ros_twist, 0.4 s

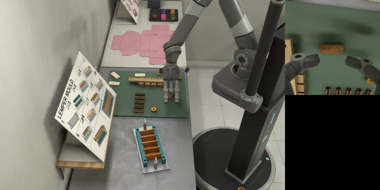R 374 238 63, -1 1 -100, -69 72 2, 48, tips 0 -37 159, 30 124 157, 0 35 161, -30 123 158. Base. Camera -472 1307 1269, 52 -52 -68, -72 -70 -2

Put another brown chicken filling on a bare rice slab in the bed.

twist: {linear: {x: -0.001, y: 0.001, z: -0.043}, angular: {x: 0.01, y: 0.02, z: 0.01}}
gripper: {position: 0.055}
thumb: {thumb_x: 0.000, thumb_y: -0.009, thumb_z: 0.012}
index: {index_x: 0.000, index_y: 0.000, index_z: 0.000}
middle: {middle_x: 0.000, middle_y: 0.008, middle_z: 0.011}
ring: {ring_x: 0.000, ring_y: 0.000, ring_z: 0.000}
cmd_vel: {linear: {x: 0.000, y: 0.000}, angular: {z: 0.000}}
